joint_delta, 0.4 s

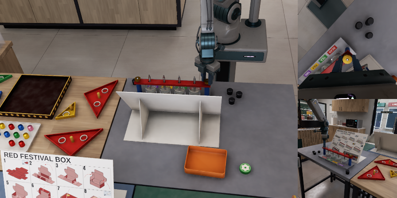R joints 37 22 31 124 -18 39 -136, 454 -67 120, -1 1 -100, 60 80 0, 29. Torso joints 527. Base. Camera 1676 5 1202, -69 -21 -69, -19 98 -10

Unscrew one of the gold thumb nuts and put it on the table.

R465494457500537492653510 B500500500
